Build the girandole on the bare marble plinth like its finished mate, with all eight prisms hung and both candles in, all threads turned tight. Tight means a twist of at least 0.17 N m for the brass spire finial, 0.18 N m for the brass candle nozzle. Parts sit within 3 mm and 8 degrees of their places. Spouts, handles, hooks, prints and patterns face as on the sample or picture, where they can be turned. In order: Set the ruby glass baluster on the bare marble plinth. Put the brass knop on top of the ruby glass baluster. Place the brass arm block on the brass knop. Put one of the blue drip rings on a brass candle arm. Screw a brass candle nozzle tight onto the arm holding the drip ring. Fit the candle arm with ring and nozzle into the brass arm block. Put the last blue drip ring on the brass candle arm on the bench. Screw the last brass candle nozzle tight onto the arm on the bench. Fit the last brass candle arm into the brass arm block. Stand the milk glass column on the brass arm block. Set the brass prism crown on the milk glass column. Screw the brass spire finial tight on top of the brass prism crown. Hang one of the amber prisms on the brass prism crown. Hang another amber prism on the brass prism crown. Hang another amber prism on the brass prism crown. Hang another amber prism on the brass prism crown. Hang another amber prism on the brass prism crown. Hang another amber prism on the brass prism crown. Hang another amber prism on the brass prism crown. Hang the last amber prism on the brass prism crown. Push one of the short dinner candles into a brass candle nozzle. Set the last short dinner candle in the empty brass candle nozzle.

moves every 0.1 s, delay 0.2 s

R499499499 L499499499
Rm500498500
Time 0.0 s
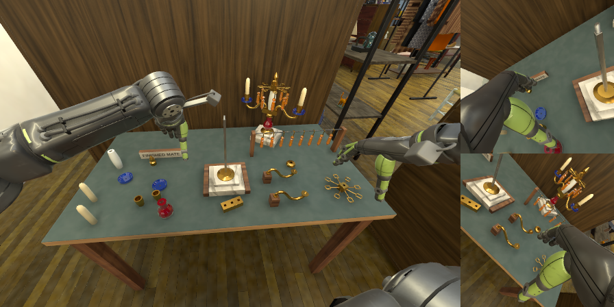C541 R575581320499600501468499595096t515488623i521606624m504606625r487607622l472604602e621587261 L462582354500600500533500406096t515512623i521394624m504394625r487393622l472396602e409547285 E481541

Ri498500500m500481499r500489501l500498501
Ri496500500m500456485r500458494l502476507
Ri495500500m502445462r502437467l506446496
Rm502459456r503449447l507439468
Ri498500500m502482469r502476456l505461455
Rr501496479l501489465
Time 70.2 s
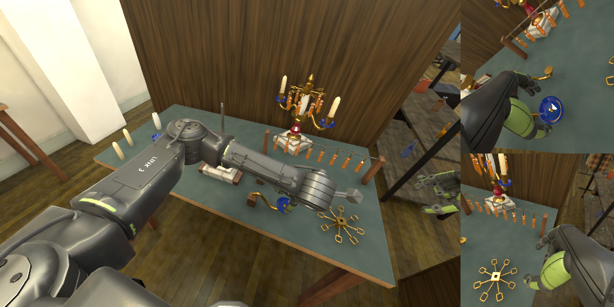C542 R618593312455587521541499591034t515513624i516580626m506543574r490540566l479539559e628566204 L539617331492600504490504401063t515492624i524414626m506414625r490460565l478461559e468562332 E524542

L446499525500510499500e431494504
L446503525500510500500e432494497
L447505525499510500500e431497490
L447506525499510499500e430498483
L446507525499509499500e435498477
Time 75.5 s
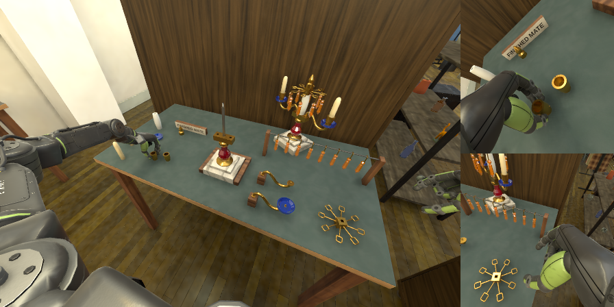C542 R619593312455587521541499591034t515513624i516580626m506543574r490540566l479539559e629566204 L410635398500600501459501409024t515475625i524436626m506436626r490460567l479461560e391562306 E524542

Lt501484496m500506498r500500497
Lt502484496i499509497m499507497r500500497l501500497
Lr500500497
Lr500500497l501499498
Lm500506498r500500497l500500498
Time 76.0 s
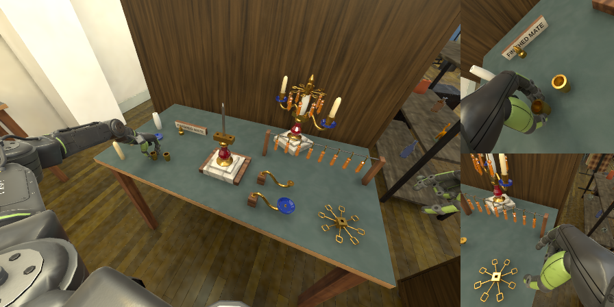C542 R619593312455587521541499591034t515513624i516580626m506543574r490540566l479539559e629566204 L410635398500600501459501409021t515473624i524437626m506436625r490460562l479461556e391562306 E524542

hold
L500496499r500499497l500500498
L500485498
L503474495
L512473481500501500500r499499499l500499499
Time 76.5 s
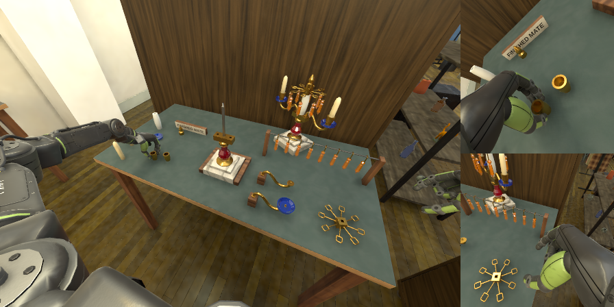C542 R619593312455587521541499591034t515513624i516580626m506543574r490540566l479539559e629566203 L410633398500600501459501409021t515473624i524437626m506436625r491460558l479461553e390561306 E524542

L524478467500502500500
L535486460
L543491461501501500500r500499499l500499499
L550493466
L555493471500500500500
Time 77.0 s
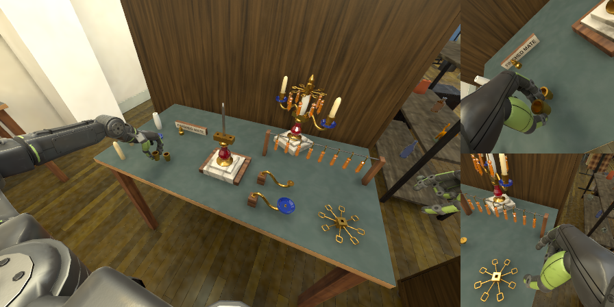C542 R619593312455587521541499591034t515513624i516580626m506543574r490540566l479539559e629566204 L424624383500600502458501409021t515473624i524437626m506436625r490459557l478459552e382557294 E524542

L556492475500498501500
L556492477
L557492478500497500500e514499523
L557492478500497500500e519498528
L557491478500497500500e524498531
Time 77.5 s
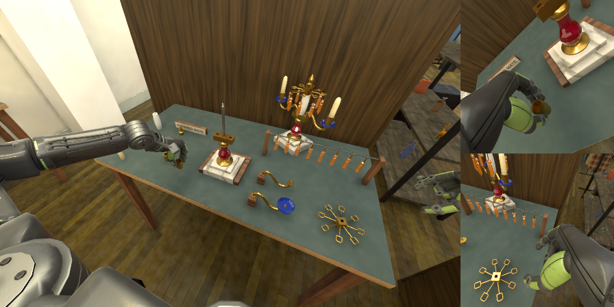C542 R619593312455587521541499591034t515513624i516580626m506543574r490540566l479539559e629566204 L454621369498600502460501408021t515473624i524437626m506436625r490458556l478459551e385558300 E524542

L555492476500496500500e531500533
L555490476500495500500e536499535
L555491475500494500500
L555491474500494500500
L555490473500494501500
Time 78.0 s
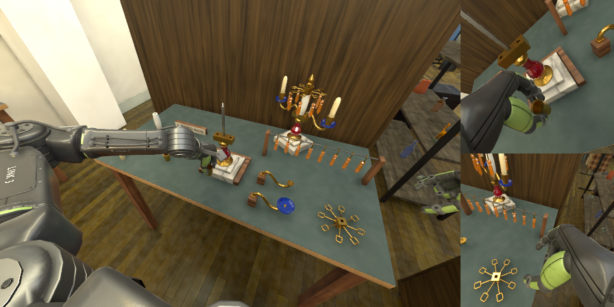C542 R619593312455587521541499591034t515513624i516580626m506543574r490540566l479539559e629566204 L488615355498600503469502405021t515473624i524437626m506436625r490458556l478459551e403557318 E524542

L554490474500494501500e562496530
L553490474500493501500
L553490473501493500500
L554491472501493500500
L553492472500493501500t504484496r500499499e574498504
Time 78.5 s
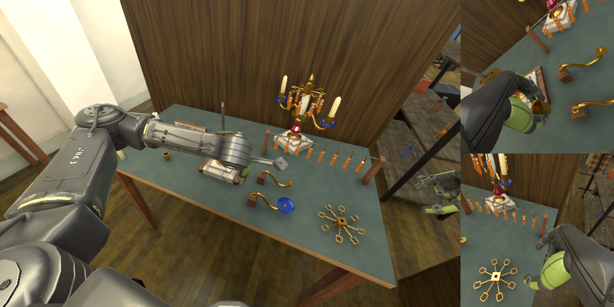C542 R618593311455587521541499591034t515513624i516580626m506543574r490540566l479539559e629566204 L515611343496600503479502402021t515473624i524437626m506436625r490458556l478459551e436556333 E524542

L553494472500493501500e570497498
L549498474501494500500e563501492
L541505478501495500500e552507489
L523514487500497500500e532510491
L507520495
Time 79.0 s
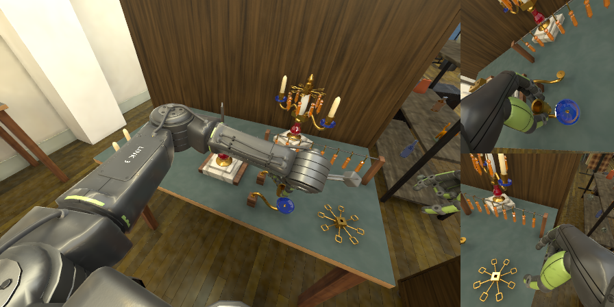C542 R618593312455587521541499591034t515513624i516580626m506543574r490540566l479539559e628566204 L542610329494600503492503400021t516473624i524437626m506436625r490457556l478459551e471557331 E524542

L499514499t501485496
hold
hold
hold
hold
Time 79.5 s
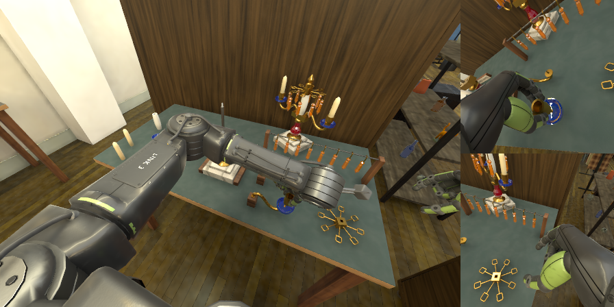C542 R618593312455587521541499591034t515513624i516580626m506543574r490540566l479539559e628566204 L544616327494600503493502400021t516473624i524437626m506436625r490457556l478459551e474561330 E524542

L499499500
hold
L498500501
hold
L498499500
hold
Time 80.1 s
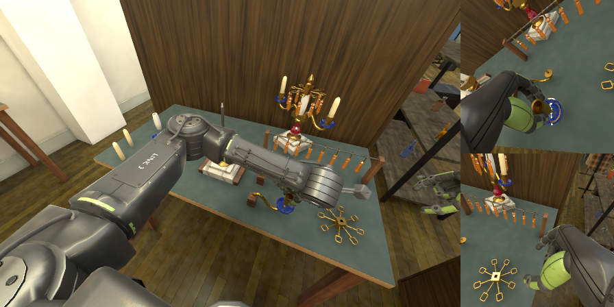C542 R618593312455587521541499591034t515513624i516580626m506543574r490540566l479539559e628566204 L544617328494600503493502400021t516473624i524437626m506436625r490457556l478459551e474561330 E524542

hold
L499500499t500484496
L498502500
L498504500500499499500
L498504500
L498504500
L498504500
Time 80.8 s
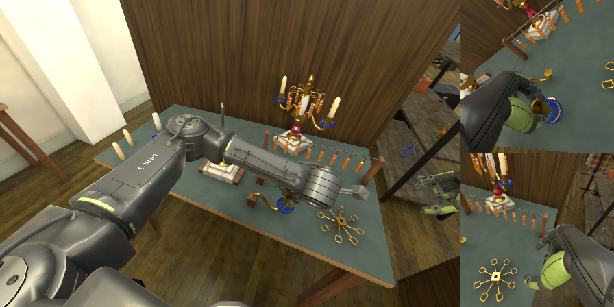C542 R618593312455587521541499591034t515513624i516580626m506543574r490540566l479539559e628566204 L544618328495600503493502400021t515473624i524437626m506436625r490457556l478459551e474562330 E524542

L498505500
L498505499
L498504499
L499502500
hold
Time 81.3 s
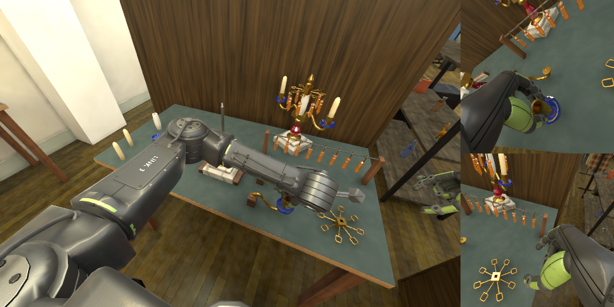C542 R618593312455587521541499591034t515513624i516580626m506543574r490540566l479539559e628566204 L543621328495600503494502400021t515473624i524437626m506436625r490457556l478459551e473564330 E524542

hold
L498498500500513500500t503485496
L498498500499527500500e478490507
L498498500497540501500
L499498499496550501500
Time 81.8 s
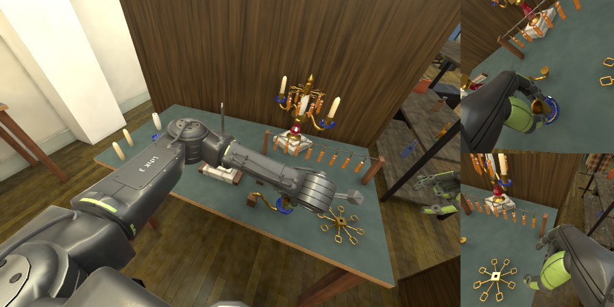C542 R618593312455587521541499591034t515513624i516580626m506543574r490540566l479539559e628566204 L543622328495600503480502402021t515473625i524437626m506436625r490457556l478459551e468562332 E524542

L499498499496555501500e456489506
L499499499497554501500e467482503
L499498500497547501500t500484495i498510497
L499498500497540500500
L499499500497537500500
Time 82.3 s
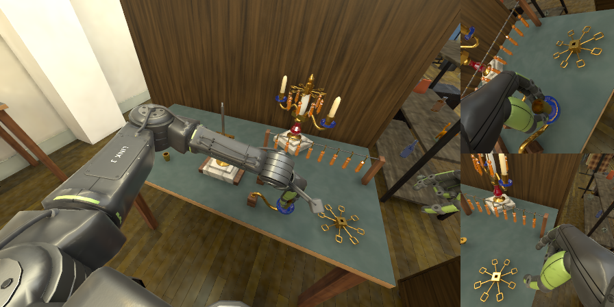C542 R618594312455587521541499591034t515513624i516580626m506543574r490540566l479539559e629566203 L544622328494600502410495456021t517473625i525436626m506437625r490457556l478459551e451555334 E524542

L499498501498535500500
L499498501498534500500
L499498500498534500500t499485496e507524499
Re500503501 L500499499497539501500e514539497
L500499499497545501500e526537495
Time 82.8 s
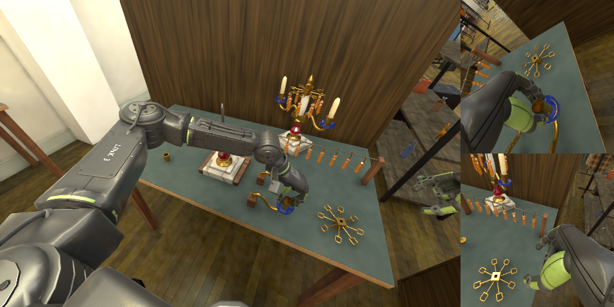C542 R618594311455587521541499591034t515513624i516580626m506543574r490540566l479539559e628566203 L544622328494600502402493521021t516472624i524436626m506436625r490457556l478459551e450560334 E524542

L499499499497549501500
L499498500497552501500
L499499499497549502500
L499499498497540501500e543493489
L499498499499528501500
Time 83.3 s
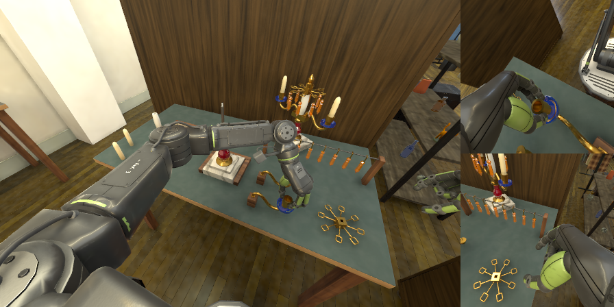C542 R618593311455587521541499591034t515513624i516580626m506543574r490540566l479539559e628566203 L544621328493600502454495589021t515473624i524437626m506436625r490457556l478459551e470570330 E524542

L499498499500514500500
hold
L499498500
L499498500
L499498500501499500500t500491498i499505499m500503499
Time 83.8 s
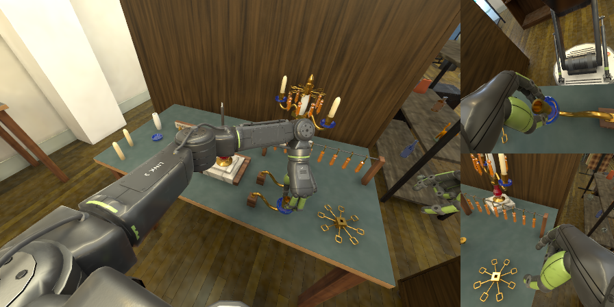C542 R618593311455587521541499591034t515513624i516580626m506543574r490540566l479539559e628566203 L544621328493600501486498599021t515473624i524437626m506436625r490457556l478459551e478568328 E524542

L499499500501498500500t500499500i500501500m500501500
L499499500501493499500t500502500i500498500m500498500
L498499500502482499500t500504500i500496500m500496500e481499507
L498499500502468499500t500504500i500493500m500494500r500501502l500501501
L498499500503456498500t500503500i499494500r500501504l500501503
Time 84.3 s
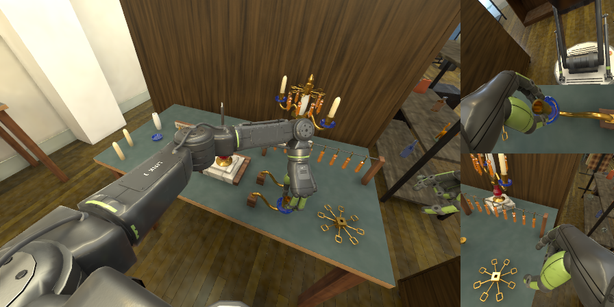C542 R618593311455587521541499591034t515513624i516580626m506543574r490540566l479539559e628566203 L544621328494600502478496597025t515475625i525435626m506435625r490457556l478459551e473568329 E524542

L498499500503450498500t500501500i499497500r500502507e453496509
L498498499503451498500t500499500l501501506e461485507
L499498499503454498500r500500503l501501504
L499499499502459498500r500500502l500500503e478482502
L499499499502463498500r500500502l500500502
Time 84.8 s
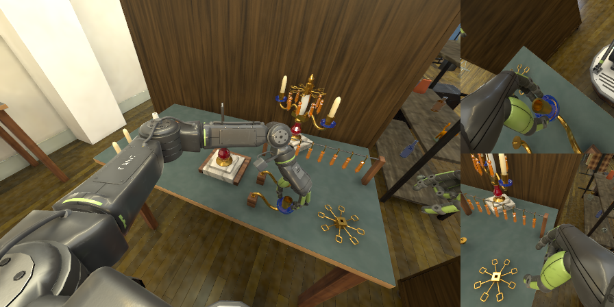C542 R618593311455587521541499591034t515513624i516580626m506543574r490540566l479539559e629566203 L544621328493600503413493549033t515477625i524429626m506430625r490460563l479460556e452563333 E524542

L499499500502465499500e495479501
L498500499502465499500r500500502
L498499499502464499500l500500501
Re500501501 L499499500502463499500e510500500
L500499501502458498500
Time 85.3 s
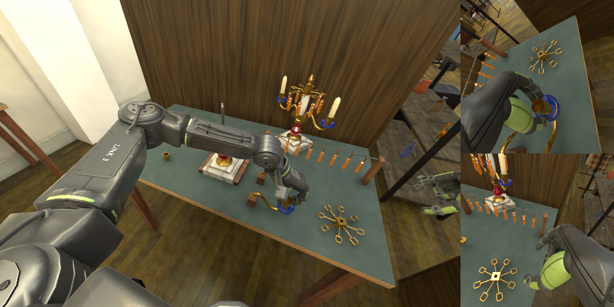C542 R618593311455587521541499591034t515513624i516580626m506543574r490540566l479539559e628566203 L543622328493600503402494483032t515477625i524429626m506430625r490459565l478461559e449555334 E524542

L500498500503454498500
L499498499504450498500e538508496
L499499499504446499500
L499499500503445499500e550511489
L499500499503445499500e549510486
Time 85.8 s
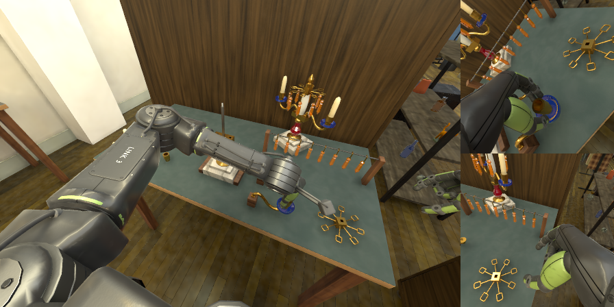C542 R618593312455587521541499591034t515513624i516580626m506543574r490540566l479539559e629567204 L544621328495600503448500415032t515477625i524429626m506430625r490459566l478461559e465559332 E524542

L499499498503445499500e550495483
L498499498503445499500e548482481
L499498499503451499500
L499498499503461500500
L498499499501475500500
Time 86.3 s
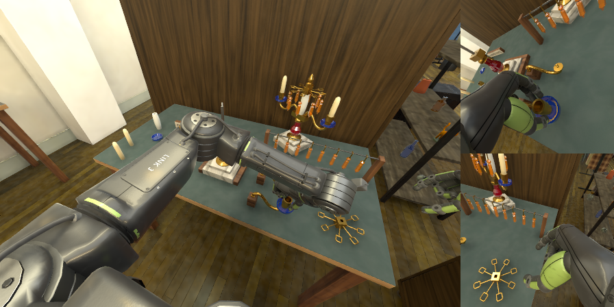C542 R618593311455587521541499591034t515513624i516580626m506543574r490540566l479539559e628566204 L543620328495600503545505411032t515477625i524429626m506430625r490459566l478461559e488557324 E524542

hold
hold
L499499499500500500500
hold
Lt500498500i500503500m500502500
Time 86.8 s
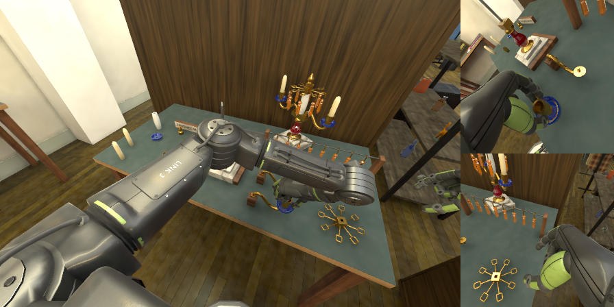C542 R618592312455587521541499591034t515513624i516580626m506543574r490540566l479539559e628566204 L543620328494600503569506428032t515477625i524429626m506430625r490459566l478461559e491560322 E524542

L499500500500501500500t500494500i500507500m500505500
L498500500500502500500i500507500m500505500
L498499500500509500500t500495500i500507500m500505500
L498499500499521500500t500500499i500502500m500505500
L498499500498534501500i500502499m500505500e480495511
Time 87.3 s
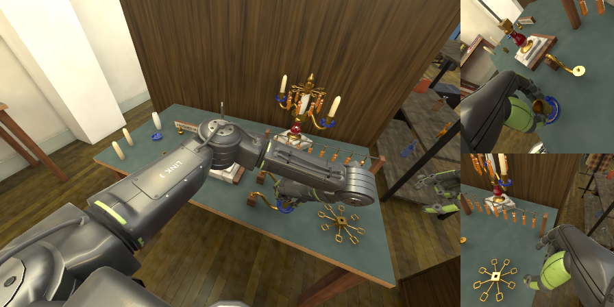C542 R618592312455587521541499591034t515513624i516580626m506543574r490540566l479539559e628566204 L543621328494600503567506426024t515474625i524435626m506434625r490459566l478461559e490559323 E524542

L498499500497546501500t500494498i499506498m500501499
L499499500496553501500t500487497i499508498m500502498r500500498l501500498
L499499500496555501500t501482496i499510497m500504497r500500497e460485515
L499499500497555501500m500505498l501500497
L499499500497554501500r500500497e455488510
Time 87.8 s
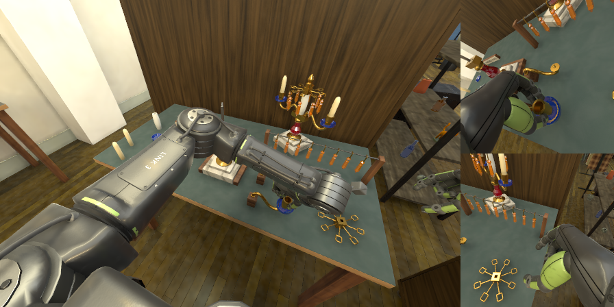C542 R618593312455587521541499591034t515513624i516580626m506543574r490540566l479539559e628566204 L543621328494600503496502400021t515473624i524437626m506437625r490459565l479461558e473554330 E524542

L499500500497553501500i498510497r500500497l501500498
L499499500496551501500l500500498
L498499500496547501500r500500497l500500498e474490501
L499499501497540501500
L499499501498535501500r500499497l500499498
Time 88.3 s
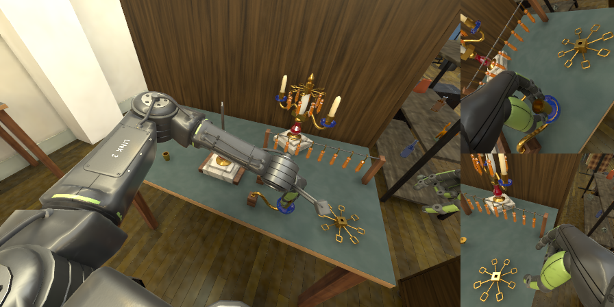C542 R618592312455587521541499591034t515513624i516580626m506543574r490540566l479539559e628566204 L544621328494600503415496448020t515472624i524436626m506437625r490460561l479460555e453549334 E524542

L499500501497533500500
L499499501497532500500
L499499501498531501500i498511497r499499498l500499498
Re500499501 L500499500498532501500e504533501
L500499500497537501500e509548499
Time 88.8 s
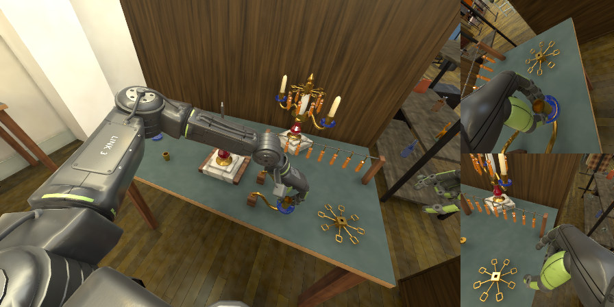C542 R618593312455587521541499591034t515513624i516580626m506543574r490540566l479539559e628566204 L544621328494600503401494511020t516472624i524436626m506437625r490459557l479459553e451550334 E524542

L499499500496543501500
L499500500497548501500
L499500499497552501500
L499499499497550501500
L498499499498541501500
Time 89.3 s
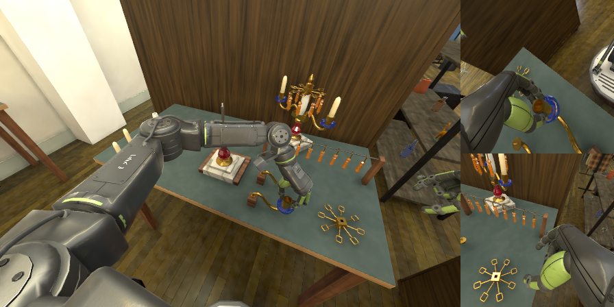C542 R618593311455587521541499591034t515513624i516580626m506543574r490540566l479539559e628566203 L544621328494600502437494578020t515472624i524436626m506437625r490458556l478459551e465567332 E524542

L498499499499528501500e531494491
L498499499500513501500
hold
hold
hold
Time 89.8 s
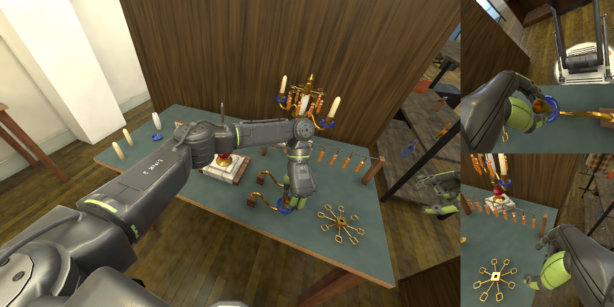C542 R618593311455587521541499591034t515513624i516580626m506543574r490540566l479539559e628566204 L544621328494600502486497599020t515472624i524436626m506437625r490458556l478459551e477566328 E524542

L499499500500499500500t501492498i499506498m500503499r500499500
L499499500500496499500t500499500i500501500m500501500r500500499
L499499500501486499500t500502500i500498500m500498500r500501500
L498499500502474499500t500504500i500496500m500496500r500501500
L498499500503461499500t500505500i500492500m500494500r500501502l500501501e462497511
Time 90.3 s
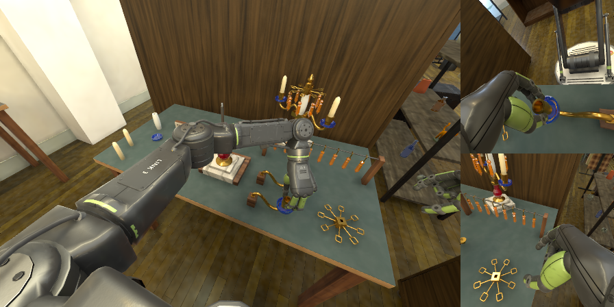C542 R618593311455587521541499591034t515513624i516580626m506543574r490540566l479539559e628566204 L544621328494600502476496597023t515473625i525435626m506436625r490458556l478459551e474566329 E524542

L498499500503451499500i499494499m500495500r500499504l500501503
L499498500503450498500t500501500i499497499r500500505l501503504
L499498499503454497500r500501504l501501505e465482504
L499499499503458498500i500501500r500503504
L499499500502463499500r500502503l500500502e486475502
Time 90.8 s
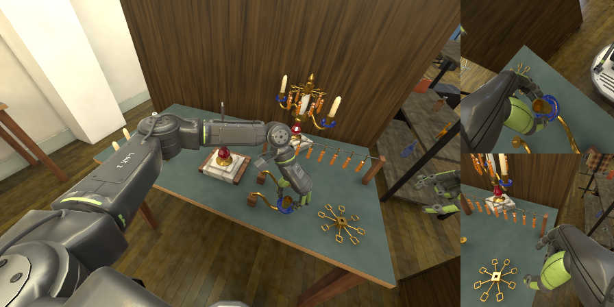C542 R618593311455587521541499591034t515513624i516580626m506543574r490540566l479539559e629567203 L544622328494600503413493548033t515477624i524429625m506430625r490459561l479461555e454562333 E524542

L498501499501467499500r500500502l500500502
L498498499501468499500r500500502e500477499
Re500500500 L499497499502467499500r500499502l501500502
L499499499502466499500e505494500
L500498500502465498500r500499501l500500501
